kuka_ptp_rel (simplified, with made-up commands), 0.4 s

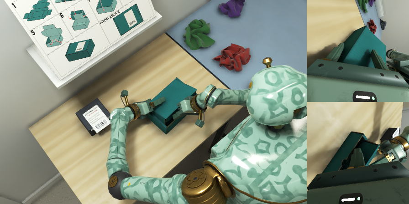R joints 28 13 -53 122 52 -100 -60, 386 45 101, 36 50 -79, 30 74 60, 0. L joints 52 35 -65 78 138 -58 -17, 508 59 82, 3 -91 -42, -62 -35 70, 83. Torso joints 325. Base. Camera 27 419 1253, 37 -27 -89, -63 -78 -3

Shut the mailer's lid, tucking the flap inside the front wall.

R: PTP_REL {A1 -0.99, A2 0.59, A3 -0.55, A4 1.10, A5 -0.89, A6 0.12, A7 0.38}
R: GRIP(0.3)
L: PTP_REL {A1 -1.82, A2 -0.19, A3 2.15, A4 -0.17, A5 -1.29, A6 -0.97, A7 -7.48}
L: GRIP(76.2)
